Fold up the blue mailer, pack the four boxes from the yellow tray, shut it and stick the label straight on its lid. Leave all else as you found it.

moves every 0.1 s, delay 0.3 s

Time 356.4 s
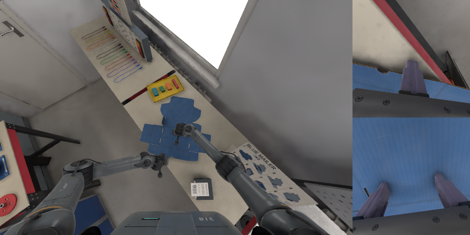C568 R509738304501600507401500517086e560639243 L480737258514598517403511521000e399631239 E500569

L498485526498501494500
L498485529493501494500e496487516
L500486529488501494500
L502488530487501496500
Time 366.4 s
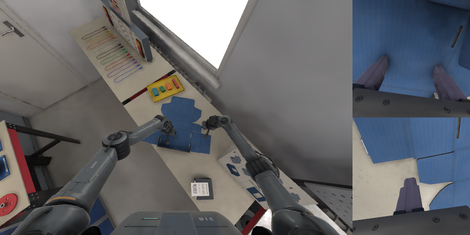C568 R560730315496599511402494519000e591635240 L487738306501600505402500520086e439623266 E500569

R497516498494500499500 L500511497
R495517499495501500500 L500511496
R498515498496501499500 L500511495
R499511498497500499500 L500511494
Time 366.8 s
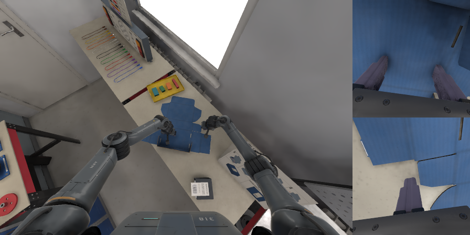C568 R559732315497600508402496519000e590634241 L487738306501600505402500520086e439623266 E500569

R499507499498500499500
R498505498499500499500
R495503499
R493501500
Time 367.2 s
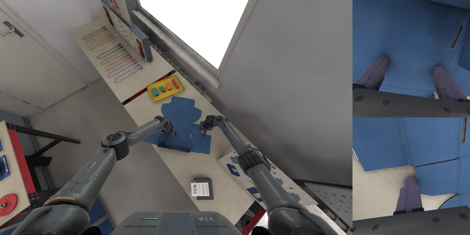C568 R558738315498600503402498520000e583634247 L487738306501600506402500520086e438623266 E500569

R490500500
R490498501504500503500
R490495501507499505500
R490491499508499505500
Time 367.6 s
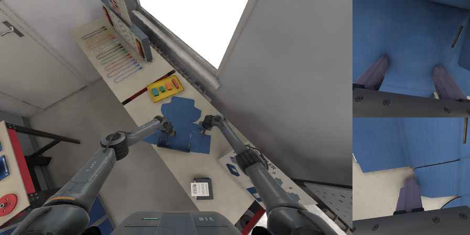C568 R557739315500600502402500520000e581633249 L487738306501600506402500520086e437623266 E500569

R489489499508499506500
R488488500508499506500
R487487500508499506500
R486487501506499506500
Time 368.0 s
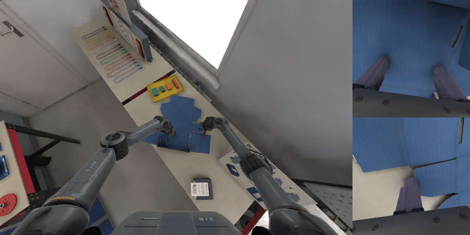C568 R557736315497599511402495520000e586635243 L486738306501600506402500519086e437623266 E500569

R485489500505498505500
hold
hold
hold
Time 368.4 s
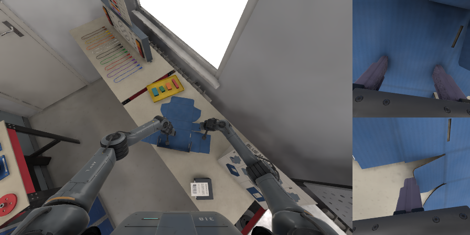C568 R555730316492598520402488518000e592636236 L487738306501600506402500519086e437623266 E500569

R500507496498500502500
R508514495494500500500
R510519494493500499500
R508519495494501500500
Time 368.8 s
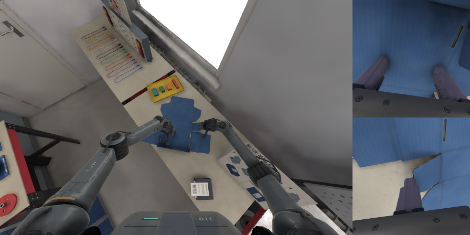C568 R554729316491597521402487517000e593636235 L487738306501600506402500519086e437623266 E500569

R504514497496501500500
R498507499498500501500
R494502499501499503500
R495499499504499505500e507500495
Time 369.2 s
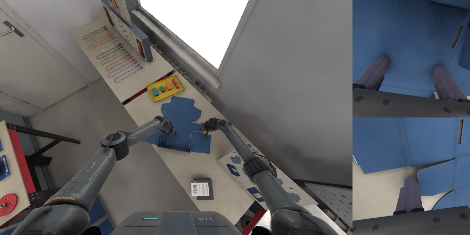C568 R558737315492599512402489519000e589636240 L487738306501600506402500519086e438623266 E500569

R494496500507499509500e514501488
R492493500510498512500
R489491500510497513500
R485489500508497513500
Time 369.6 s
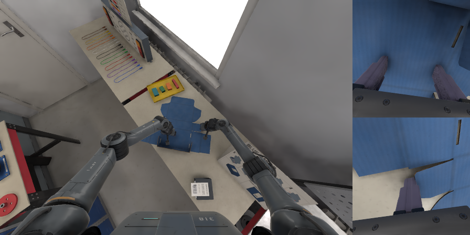C568 R556737316486598515403483517000e589635240 L487738306501600506402500519086e437623266 E500569

R479488501504497509500
R473489502499498505500
R469490503494500500500
R473490503492501496500
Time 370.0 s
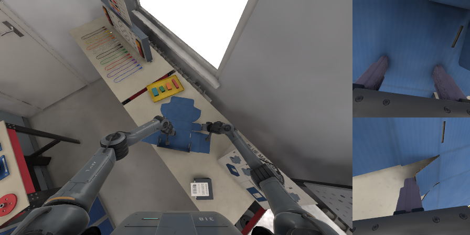C568 R553732316470591527407466512000e595636233 L486738306501600506402500519086e437623266 E500569

R470494504492501494500
R471498504492501493500
R470506505495501495500
R474512504
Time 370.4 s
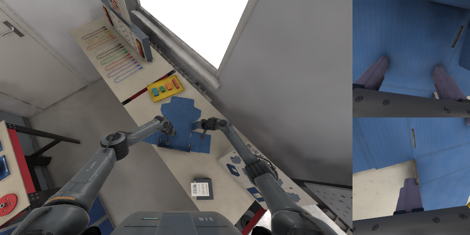C568 R541727318470594519406468514000e591636237 L487738306501600506402500519086e437623266 E500569

R481516501
R486517500500500499500
R491516500
R494513499
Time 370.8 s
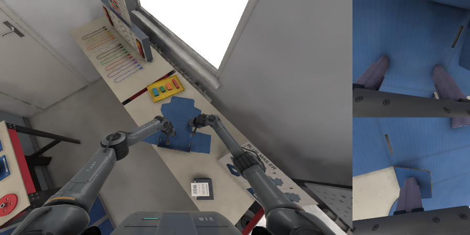C568 R529730321476596514405474517000e579636246 L487738306501600506402500519086e437623266 E500569

R498508498
hold
hold
R502501498
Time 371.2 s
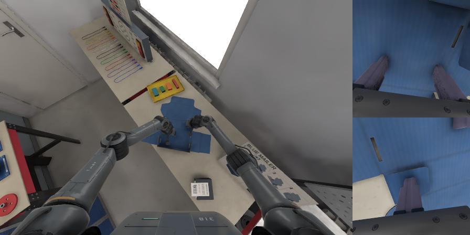C568 R526736322477596514405475517000e572635249 L487738306501600506402500519086e437623266 E500569

R508492497499500500500
R515482497498500499500
R521477498497500496500
R520476499495500494500
R519475501494501492500e505491513
